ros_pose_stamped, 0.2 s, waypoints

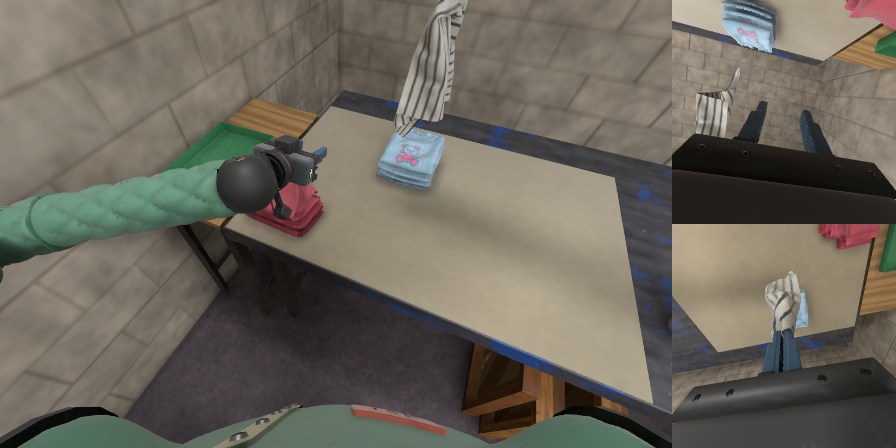R 746 -194 1387, 13 -6 -99, 41 91 0, 2. L 640 53 1134, 85 -39 -35, 42 91 0, 46. Base. Head 0 52. Camera 139 0 1522, 62 0 -79, 0 -100 0
right_pose: {position: {x: 0.7465, y: -0.1937, z: 1.3871}, orientation: {x: 0.210, y: 0.975, z: -0.014, w: 0.069}}
right_gripper: {position: 0.0021}
left_pose: {position: {x: 0.6397, y: 0.0535, z: 1.1339}, orientation: {x: 0.175, y: 0.802, z: -0.121, w: 0.559}}
left_gripper: {position: 0.0461}
base: {forward: 0.0000, left: 0.0000, turn_left: 0.000}
head: {pan: -0.001, tilt: 0.899}

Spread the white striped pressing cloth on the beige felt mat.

right_pose: {position: {x: 0.7464, y: -0.1946, z: 1.3871}, orientation: {x: 0.207, y: 0.976, z: -0.015, w: 0.065}}
right_gripper: {position: 0.0045}
left_pose: {position: {x: 0.6399, y: 0.0526, z: 1.1346}, orientation: {x: 0.175, y: 0.802, z: -0.120, w: 0.558}}
base: {forward: 0.0001, left: 0.0000, turn_left: 0.000}
